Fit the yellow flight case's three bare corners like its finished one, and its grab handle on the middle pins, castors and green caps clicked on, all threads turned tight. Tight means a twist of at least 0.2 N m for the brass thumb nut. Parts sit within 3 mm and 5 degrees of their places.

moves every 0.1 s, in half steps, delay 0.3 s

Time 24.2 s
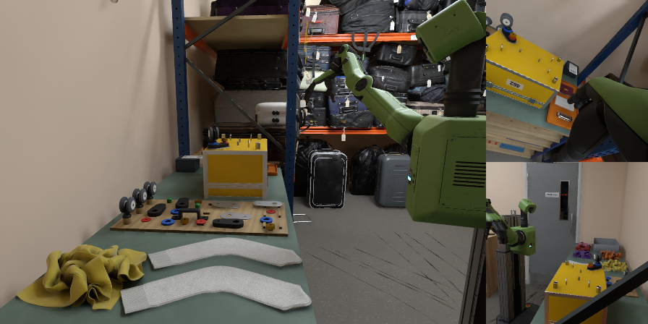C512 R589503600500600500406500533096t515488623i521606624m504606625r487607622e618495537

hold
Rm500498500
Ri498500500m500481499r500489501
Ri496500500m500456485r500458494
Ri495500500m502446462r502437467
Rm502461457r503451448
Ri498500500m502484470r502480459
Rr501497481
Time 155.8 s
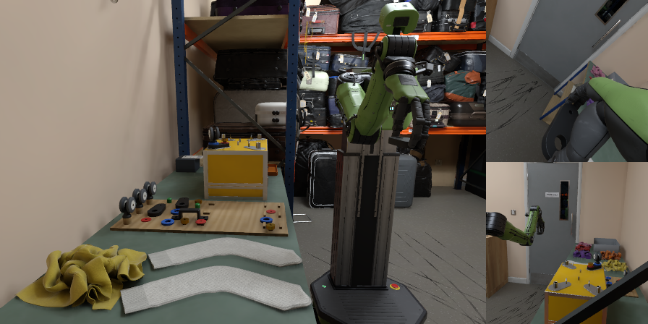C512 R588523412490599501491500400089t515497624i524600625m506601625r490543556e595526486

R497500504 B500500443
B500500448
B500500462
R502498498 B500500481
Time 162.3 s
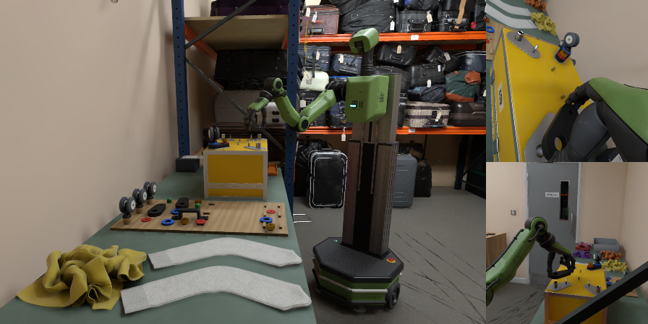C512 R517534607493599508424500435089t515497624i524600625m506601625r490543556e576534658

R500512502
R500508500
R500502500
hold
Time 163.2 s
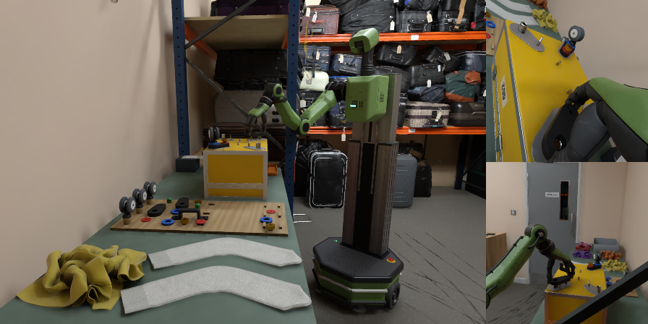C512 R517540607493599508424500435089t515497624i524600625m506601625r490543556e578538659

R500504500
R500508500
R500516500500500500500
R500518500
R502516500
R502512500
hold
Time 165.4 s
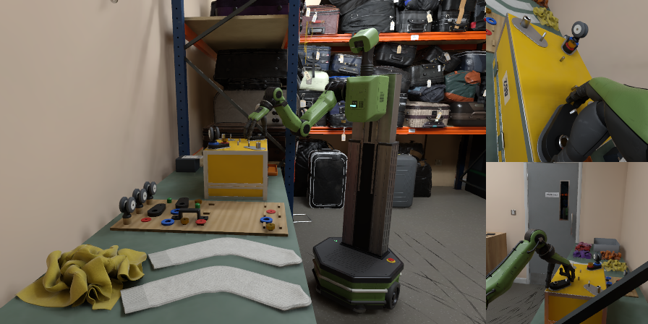C512 R517544607493599508424500435096t515488623i524606624m506606625r490542559e579540660

hold
hold
hold
hold
hold
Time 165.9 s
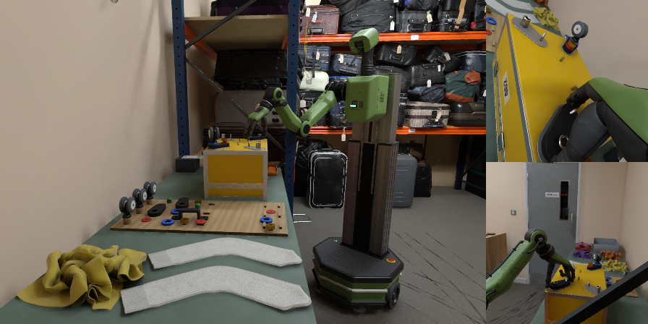C512 R517544607493599508424500435096t515489623i524606624m506606625r490540566e579540660

R500496500
R500490500
R500474500
R500452500
R500446500
R500456500
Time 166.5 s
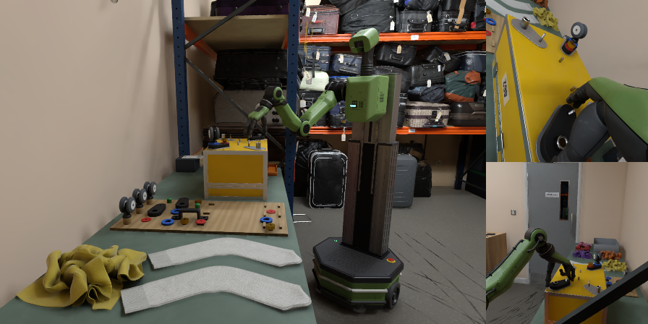C512 R517543608493599508424500435096t515489623i524606624m506606625r490540566e579540660

R500474500
hold
R500498500
hold
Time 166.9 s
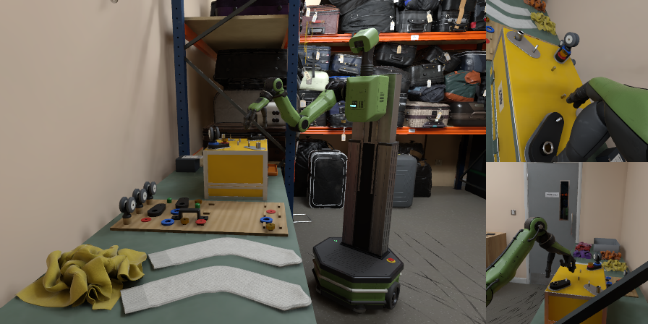C512 R517533607492599508424500435096t515489623i524606624m506606625r490540566e576534658

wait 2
B500500503
B500500512
B500500526
R503500496 B500500540
R503500494 B500500552
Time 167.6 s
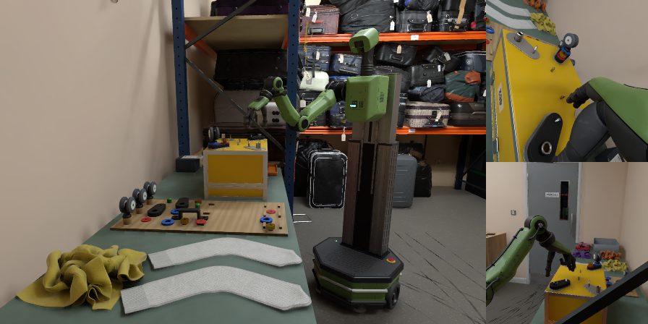C512 R517532607493599508424500435096t515489623i524606624m506606625r490540566e576533657

B500500561
B500500568
R502500498500498500500 B500500572
R502500498 B500500574
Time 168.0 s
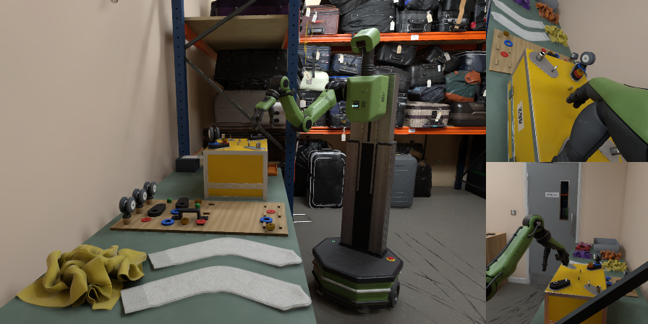C512 R526532590492599507432500427096t515489623i524606624m506606625r490540566e579533646

B500500573
B500500569
B500500562
B500500554
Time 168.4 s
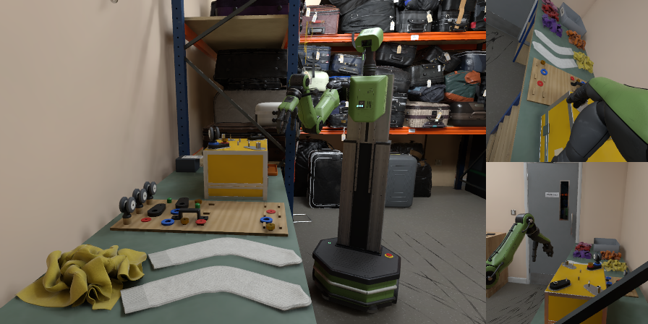C512 R553532555490599505452500412096t515489623i524606624m506606625r490540566e593533620

B500500543
R498500502 B500500531
B500500517
R497498504500502500500 B501500505
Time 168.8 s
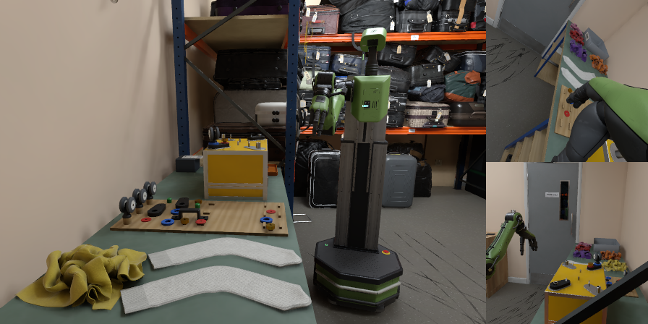C512 R576532536489599504467500406096t515489623i524606624m506606625r490540566e602533609

B504500499
R500500500 B509500499
B514500499
B519500500
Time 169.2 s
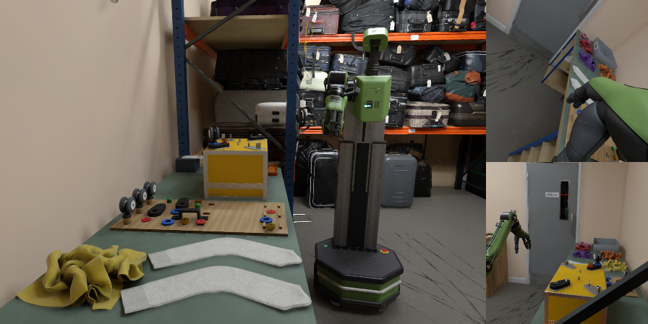C512 R585532530489599503473500404096t515489623i524606624m506606625r490540566e606533605

B523500500
B528500500
B533500500
B537500500
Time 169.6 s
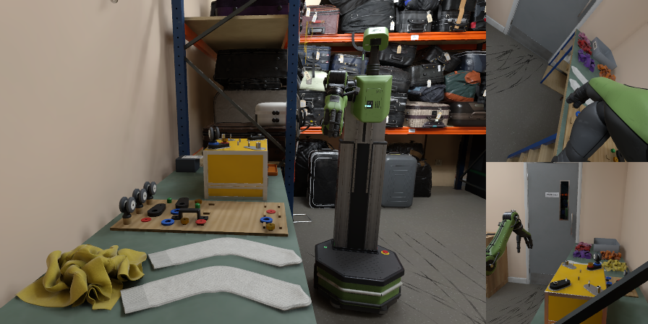C512 R583532525489599503472500404096t515489623i524606624m506606625r490540566e605533599

R499502496500500500500 B541500500
B545500500
B549500500
B552500500
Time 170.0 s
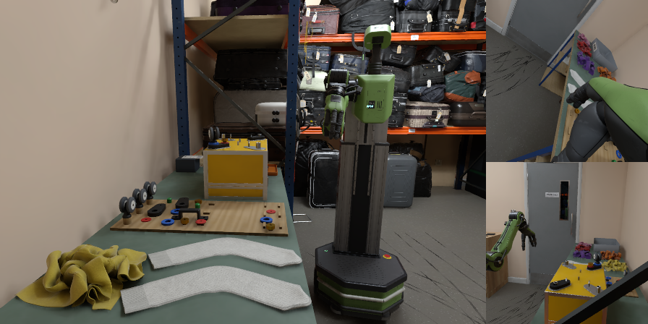C512 R580532512489599503472500404096t515489623i524606624m506606625r490540566e602533586

B556500500
B559500500
B562500500
B565500500
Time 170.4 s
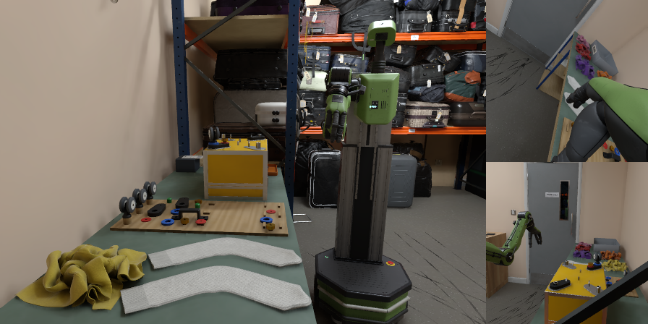C512 R575532491489599503472500404096t515489623i524606624m506606625r490540566e597533565

B567500500
B569500500
B571500500
B573500500
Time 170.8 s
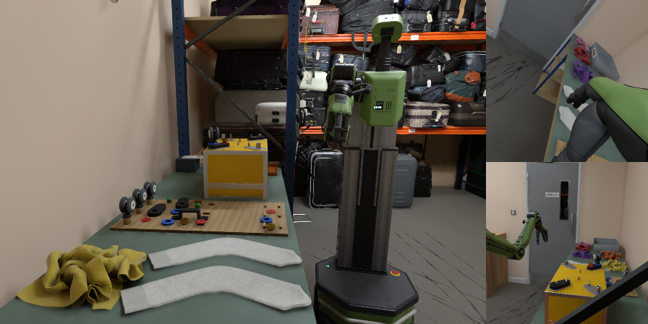C512 R569532465489599503472500404096t515489623i524606624m506606625r490540566e591533539

B573500500
B574500500
B575500500
B574500500
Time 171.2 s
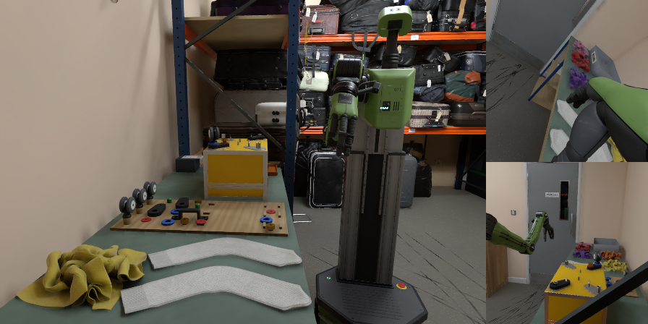C512 R561532431489599503472500404096t515489623i524606624m506606625r490540566e582533501

B574500500
B574500500
B573500500
B572500500
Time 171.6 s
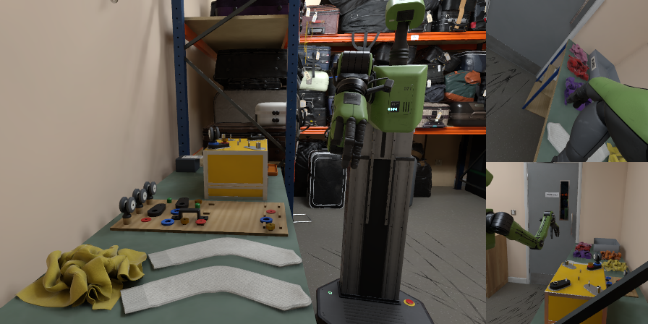C512 R554532399489599503472500404096t515489623i524606624m506606625r490540566e575533469

B571500500
B569500500
B566500500
B564500500
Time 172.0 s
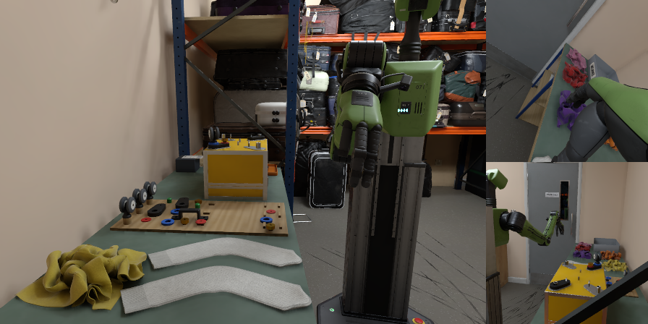C512 R547532368489599503472500404096t515489623i524606624m506606625r490540566e568533438

B561500500
B559500500
B556500500
B552500500
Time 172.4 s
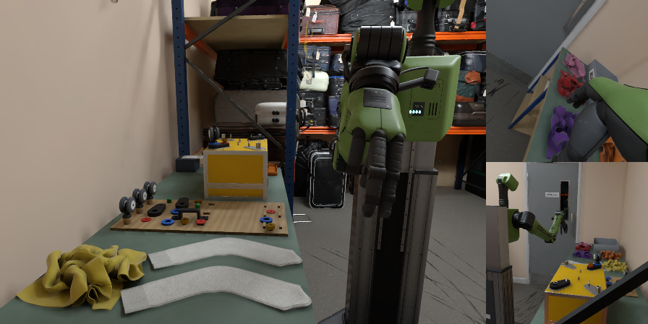C512 R541532343489599503472500404096t515489623i524606624m506606625r490540566e563533417

B549500501
R502498502 B545500501
B540500500
B536500500
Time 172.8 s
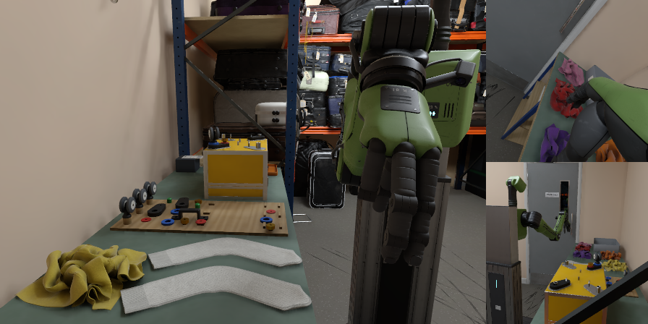C512 R535532319489599503472500404096t515489623i524606624m506606625r490540566e558533393

B532500500
B527500500
B523500500
B518500500
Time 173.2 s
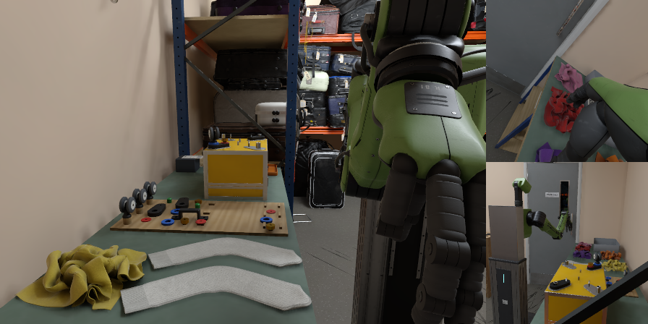C512 R531532301489599503472500404096t515489623i524606624m506606625r490540566e554533375

B513500500
B508500500
B504500499
B501500493
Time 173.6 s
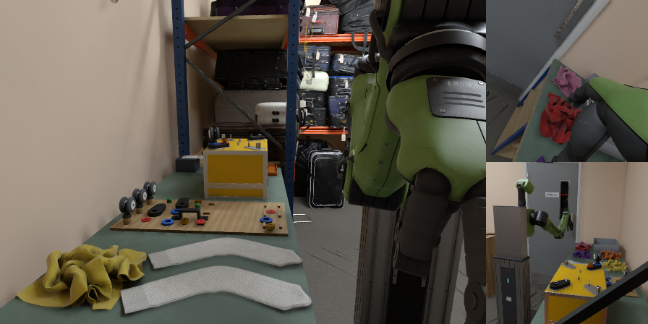C512 R529532290489599503472500404096t515489623i524606624m506606625r490540566e551533364

B500500481
B500500466
R497500504 B500500452
B500500441
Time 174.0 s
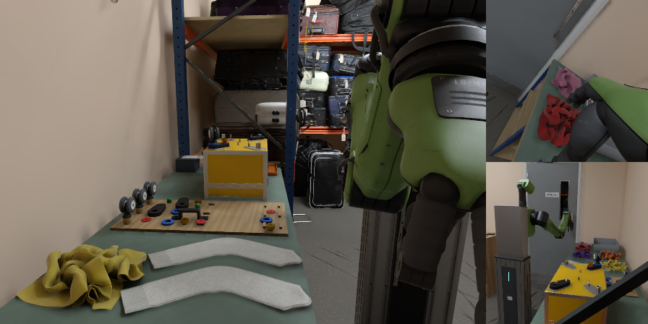C512 R528532289489599503472500404096t515489623i524606624m506606625r490540566e550533363

R498500502 B500500434
B500500429
B500500427
R500498502 B500500428
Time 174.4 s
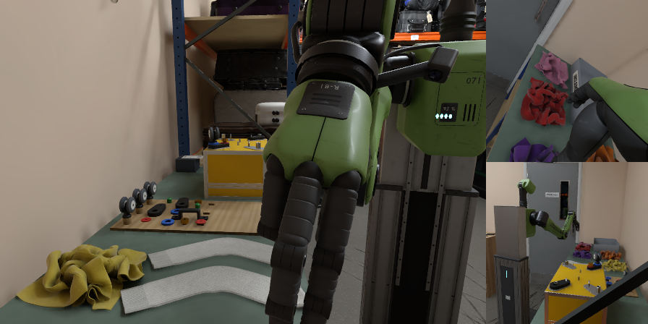C512 R508532304490599504459500409096t515489623i524606624m506606625r490540566e541533374

R500498502500500500500 B500500433
B500500441
R502500498 B500500450
B500500464
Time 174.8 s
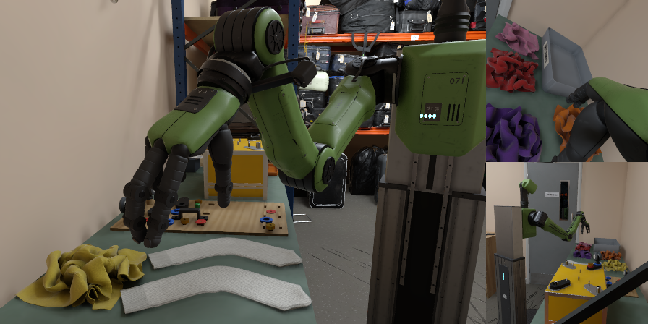C512 R481532332491599507440500420096t515489623i524606624m506606625r490540566e528533393

B499500478
R501500496
R503500496
hold
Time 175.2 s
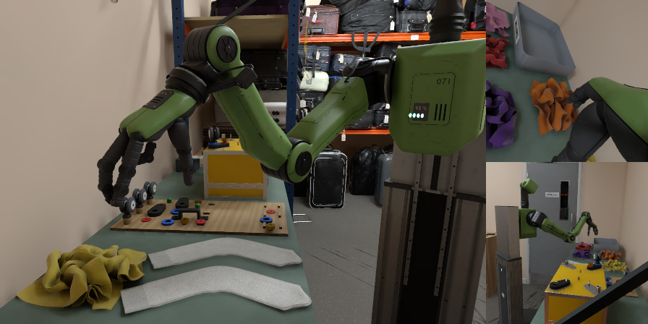C512 R467532355492599508429500430096t515489623i524606624m506606625r490540566e522533408

hold
hold
R500500502t500502501i500498501m500498500
R495504505500504498500t501499500i501500500m500501500
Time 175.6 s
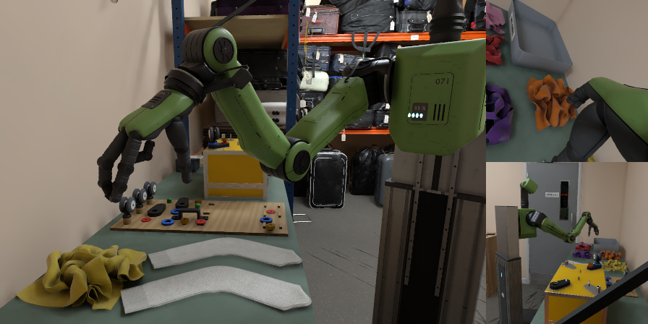C512 R466532357492599508428500431096t515489623i524606624m506606625r490540566e522533410

R488512512501510496500i500501500m500501500
R476522527499520492500
R466532542499528490500
R463536549500532488500
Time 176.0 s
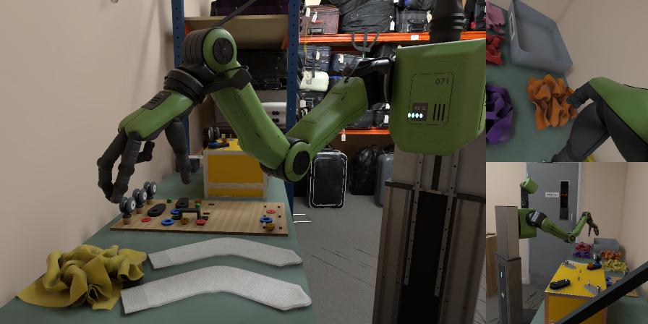C512 R466533357493599508427500432096t515489623i524604625m506605625r490540566e522533410

R460536553500536488500
R462534555499536490500
R461534557499536490500
R463534559499536492500
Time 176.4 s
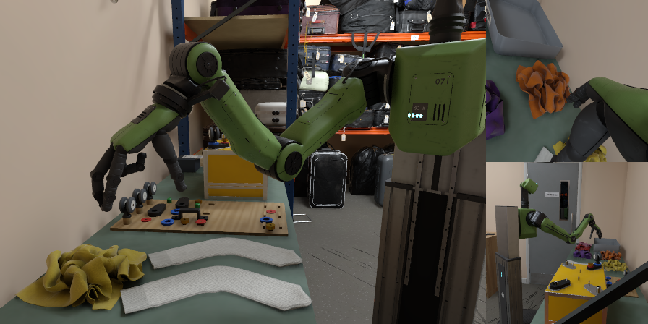C512 R459539365502600508415506447096t516488623i524606624m506607625r490540566e519534415

R463532561499536492500
R465530564501536494500
R467528564501536494500
R468528566501536494500
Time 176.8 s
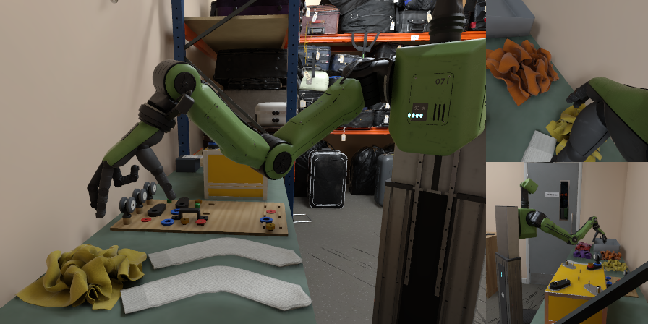C512 R451546377511599506405513472096t516488623i524606624m506607625r490540566e515535423

R468524566501538496500
R470524568500538498500
R472524571500536498500
R472522571500536498500
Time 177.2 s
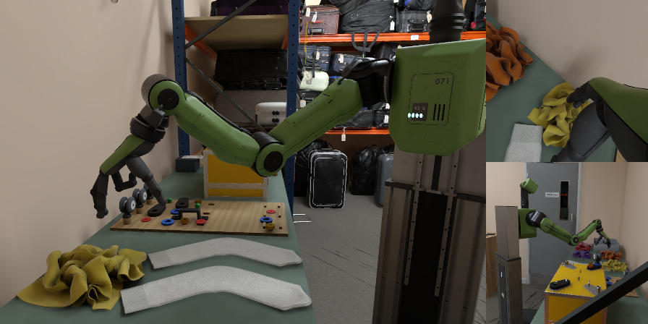C512 R444553391518598502402518499096t516488623i524606624m506607625r490540566e511535431

R473518573500538500500
R475516575502538500500
R477516575502538500500
R479516576502536502500
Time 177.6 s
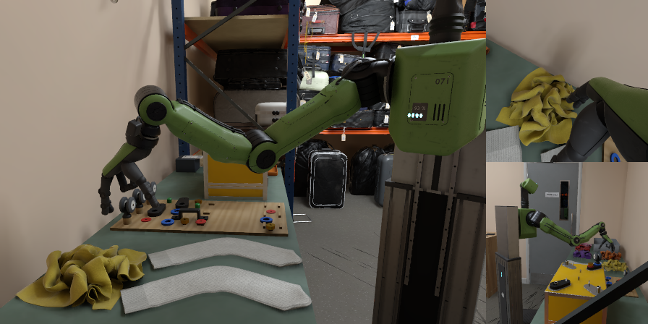C512 R438558405520598497406520527096t516488623i524606624m506607625r490540566e509534439

R481514578501536504500
R481510578501538504500
R483508578501538504500
R486508581503536505500
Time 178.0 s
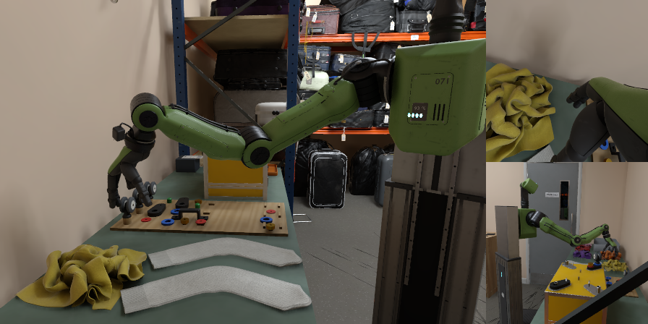C512 R432561421517598492417519553096t516488623i524606624m506607625r490540566e506533447

R488506581503536505500
R488504581503536507500
R490502583503536508500
R492500582505536509500
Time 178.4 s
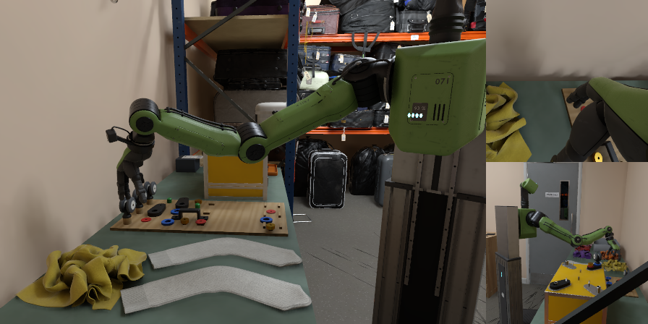C512 R428564439511599489435516574096t516488623i524606624m506607625r490540566e505531455

R494498582505536509500
R496496582505536509500
R498494585505536509500
R500492583505536511500
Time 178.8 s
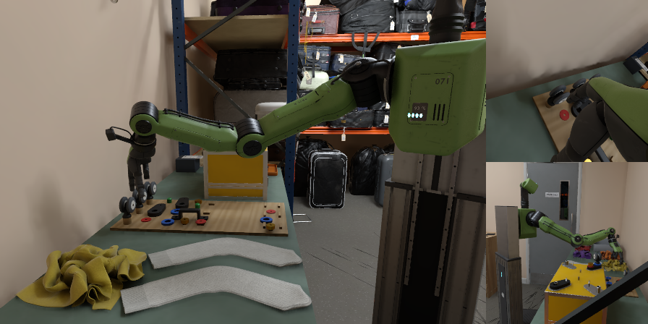C512 R425564456503599490457511590096t516488623i524606624m506607625r490540566e504529462

R502490583506536511500
R504488581506534511500
R505488579506532511500
R505496565505528509500
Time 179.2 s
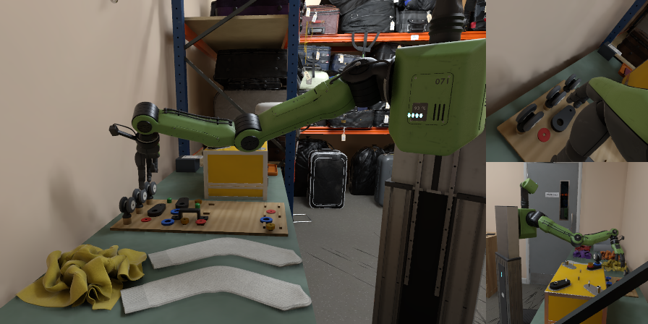C512 R424563475493600493483505598096t516488623i524606624m506607625r490540566e503525469

R505506547505520507500
R505512523503510505500
R503512507
R502508500
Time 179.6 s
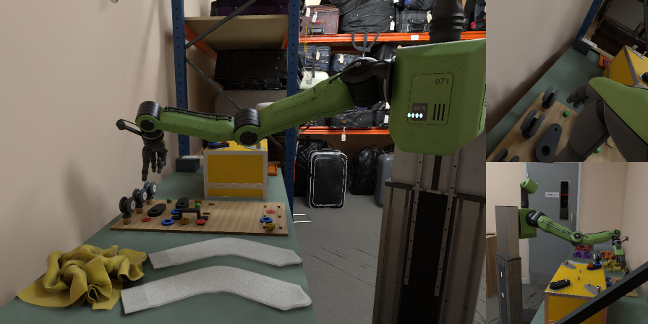C512 R424561492485599500507501600096t516488623i524606624m506607625r490540566e503522476

R500502500500500500500
hold
hold
R500500498
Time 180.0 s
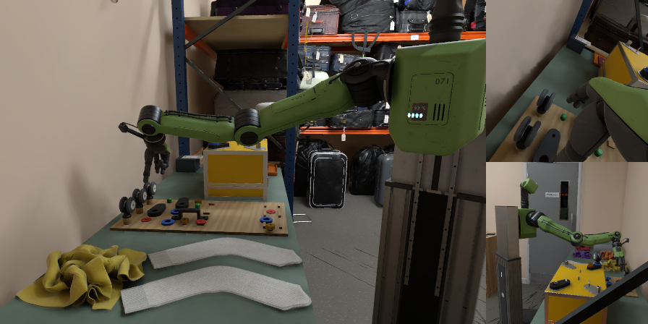C512 R424564495483599502511500599096t516488623i524606624m506607625r490540566e504523477

R500508498e500510500
R500524500e500524500
R500538500e500538500
R500548500e500544500
R500552500e500546498
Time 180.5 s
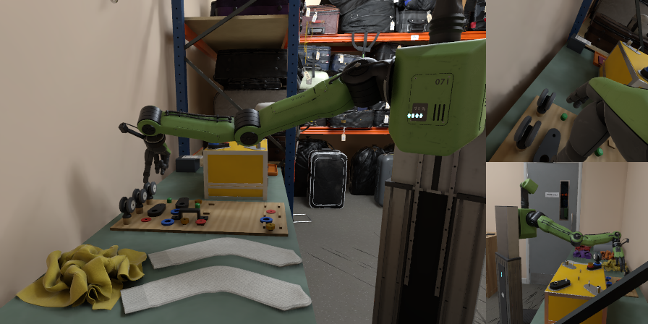C512 R424564495483599502511500599096t516488623i524606624m506607625r490540566e504523476

R502546500e500544500
R502542498e500542500
R500532500e500538502
R500518500e500528502
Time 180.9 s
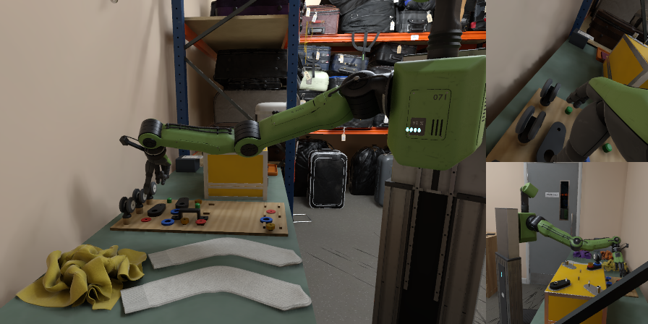C512 R424574495483599502511500599096t516488623i524606624m506607625r490540566e504532476

hold
hold
hold
hold
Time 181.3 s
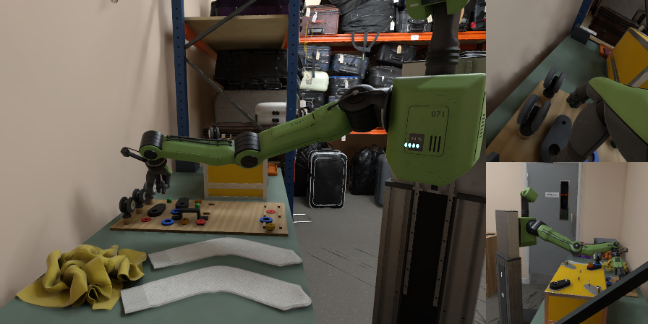C512 R424582495483599502512500599096t516488623i524606624m506607625r490540566e504541477

hold
hold
hold
hold
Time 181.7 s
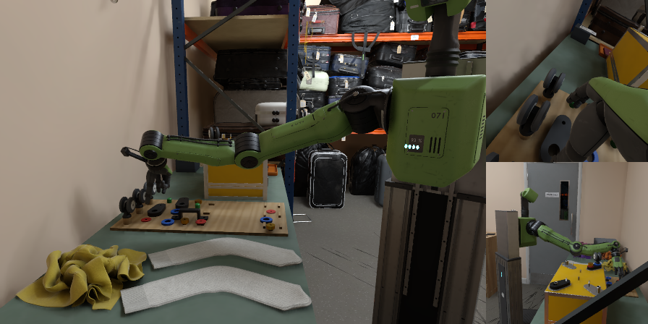C512 R424581495483599502511500599096t516488623i524606624m506607625r490540566e504541477

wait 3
R502508500
R502516502
R503530505500502498500
R505540507498502498500
R503538505
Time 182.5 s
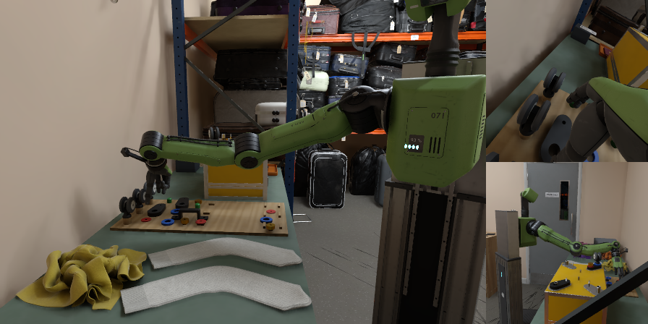C512 R424582495483599502512500599096t516488623i524606624m506607625r490540566e504541476

R502530500
R502520498
R500510500
R500504500
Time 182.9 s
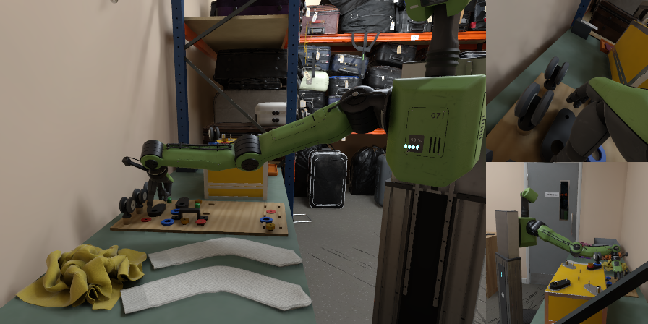C512 R425590496485599502513500599096t516488623i524606624m506607625r490540566e504543475

hold
hold
hold
hold
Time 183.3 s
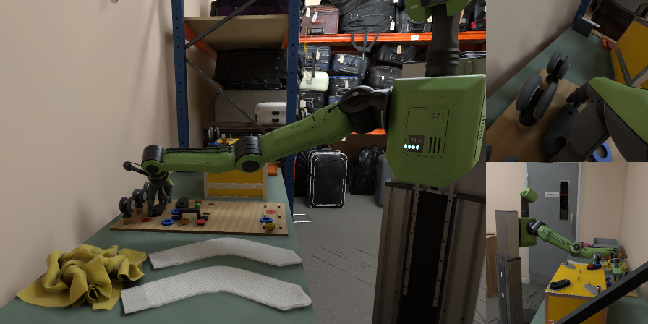C512 R425593496484599502512500599096t516488623i524606624m506607625r490540566e504543475

Rt499510501i500492501m500495500
hold
Rt500508501i500493501m500494500
Rt500501500i500499500m500494500
Rt500511502i500493502m500496501
Rt500524502i499488502m500491501r500500497
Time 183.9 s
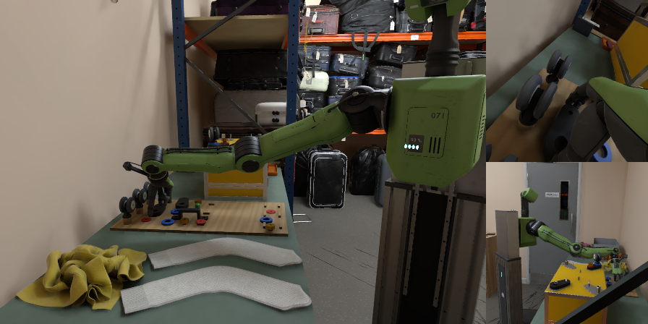C512 R425593496484599502512500599092t515494624i524601625m506603625r490540566e504543475

Rt501535500i499483502m500486500
Rt501534500i499482502m500485500r500500497
R500498500r500500497
R500492500
R500480500t502533499r500500497
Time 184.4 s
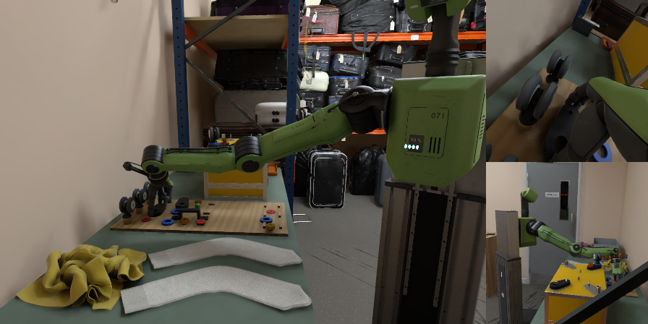C512 R425593496484599502512500599089t514496624i524600625m506601625r490540563e504543475

R500460500
R500448500500500498500i498481502r500501497
R502454500
R502470500
